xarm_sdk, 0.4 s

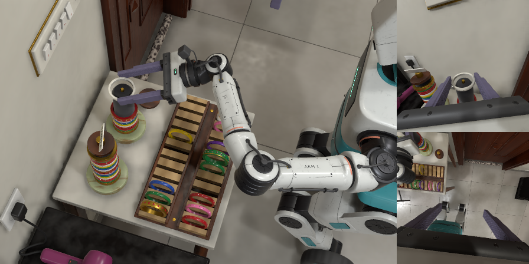R 408 -109 397, 0 0 -100, 0 -100 0, 128. L 715 229 221, 87 36 -34, 38 -93 0, 70. Base. Camera 337 941 1531, 10 -45 -89, -94 -33 6
right.set_servo_cartesian([408.0, -108.7, 397.3, -180.0, -0.1, 0.0])
right.set_gripper_position(850)
left.set_servo_cartesian([714.8, 229.1, 220.8, 179.8, -70.1, 22.4])
left.set_gripper_position(464)
base.move(0.0, 0.0, 0.0)

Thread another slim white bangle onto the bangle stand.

right.set_servo_cartesian([408.1, -108.7, 397.3, -180.0, 0.0, 0.0])
left.set_servo_cartesian([714.0, 228.9, 157.2, 180.0, -70.2, 22.2])
left.set_gripper_position(404)
base.move(-0.2, 0.0, 0.0)
